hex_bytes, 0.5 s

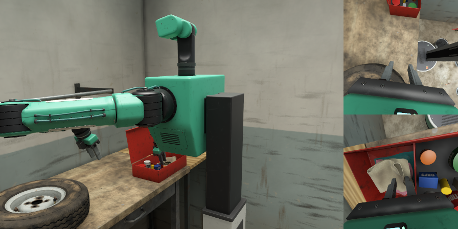R -64 594 1644, 15 95 27, -46 31 -83, 25. L -364 404 1203, 25 91 34, 80 0 -60, 41. Base. Camera 656, 0 17 98, 100 2 0

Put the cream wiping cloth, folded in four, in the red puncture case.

7EE8126E6800800800C6A800800800800800800A03800800800
